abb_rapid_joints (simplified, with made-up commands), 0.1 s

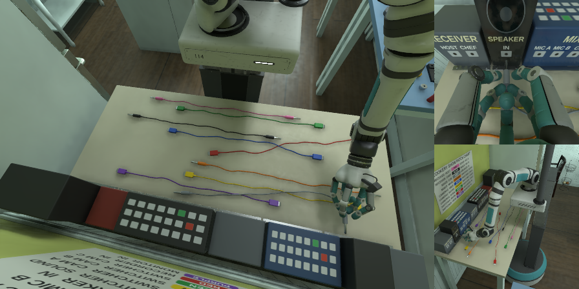R joints -68 68 95 79 -50 124, 457 466 60, 82 1 -57, -46 -59 -66, 22, tips 0 -28 146, 27 -9 147, 5 7 144, 12 -16 93, -9 -3 145. Torso joints 856. Base. Camera 598 126 735, -39 -15 -91, -21 97 -7
MoveAbsJ [-67.5,67.8,95.0,79.3,-50.1,123.7], v10, fine, tool0;
g_MoveTo 22.3;
Set_thumb [0.0,-28.1,146.4];
Set_index [27.4,-9.2,146.7];
Set_middle [4.8,7.3,144.4];
Set_ring [12.3,-16.5,93.0];
Set_little [-8.5,-2.9,144.8];
Set_torso [856.1];
Set_base [0.0,0.0,0.0];

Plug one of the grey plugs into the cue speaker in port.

MoveAbsJ [-67.5,69.0,94.0,78.7,-52.0,124.2], v50, fine, tool0;
g_MoveTo 20.1;
Set_thumb [0.0,-28.0,146.8];
Set_index [27.4,-9.1,145.9];
Set_middle [-4.8,-1.4,136.3];
Set_ring [12.3,-16.5,92.8];
Set_little [3.0,3.8,136.7];
Set_base [0.0,0.1,0.0];
